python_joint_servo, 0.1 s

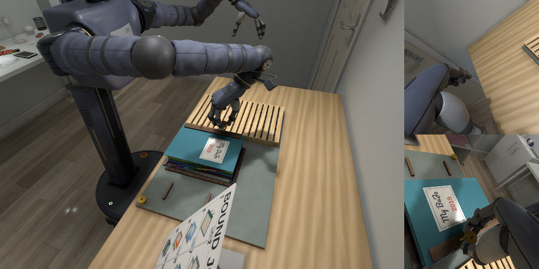R joints 99 15 -111 68 115 -112 -165, 524 -145 117, 0 0 -100, -82 -58 0, 14, tips 15 31 124, 24 58 125, 5 63 125, -10 43 56, -22 42 51. L joints 59 62 -30 116 65 -97 37, 514 325 249, 0 0 -100, -100 0 0, 96, tips 15 12 123, 21 -106 124, 4 -106 125, -12 -107 122, -28 -104 102. Torso joints 634. Base. Camera 634 -723 578, -23 72 -65, 96 29 -2
right.servo_j([1.737, 0.257, -1.943, 1.188, 2.015, -1.957, -2.878])
right.gripper.move(0.014)
right.move_thumb(0.015, 0.031, 0.124)
right.move_index(0.024, 0.058, 0.125)
right.move_middle(0.005, 0.063, 0.125)
right.move_ring(-0.010, 0.043, 0.056)
right.move_little(-0.022, 0.042, 0.051)
left.servo_j([1.038, 1.076, -0.522, 2.020, 1.126, -1.695, 0.644])
left.gripper.move(0.096)
left.move_thumb(0.015, 0.012, 0.123)
left.move_index(0.021, -0.106, 0.124)
left.move_middle(0.004, -0.106, 0.125)
left.move_ring(-0.012, -0.107, 0.122)
left.move_little(-0.028, -0.104, 0.102)
torso.move(0.634)
base.move(0.000, 0.000, 0.000)

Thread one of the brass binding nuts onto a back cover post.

right.servo_j([1.735, 0.258, -1.945, 1.186, 2.013, -1.959, -2.879])
right.gripper.move(0.000)
right.move_thumb(0.015, 0.048, 0.119)
right.move_index(0.023, 0.053, 0.123)
right.move_middle(0.005, 0.051, 0.120)
right.move_little(-0.021, 0.042, 0.051)
